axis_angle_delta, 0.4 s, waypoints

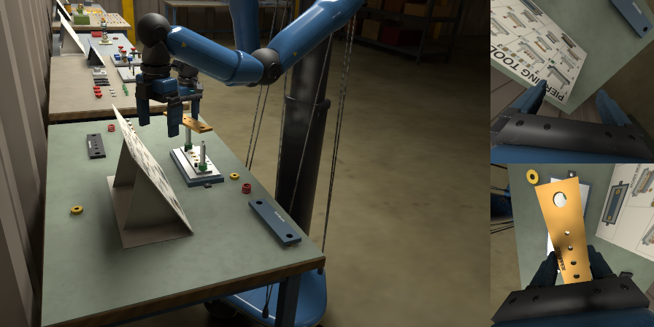R 294 -250 190, 3 -1 -100, 98 -17 3, 56. L 639 -4 325, 0 0 -100, 0 100 0, 94. Base. Camera 1257 710 691, -73 -52 -44, -60 79 5

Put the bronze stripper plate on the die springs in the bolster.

right position: -1.1 3.0 -1.8; rotation: 0.03 0.09 -1.00 19.8; gripper: 4.6
left position: -0.1 0.0 0.0; rotation: -0.61 -0.79 0.00 0.1
base: 0.0 0.0 0.0
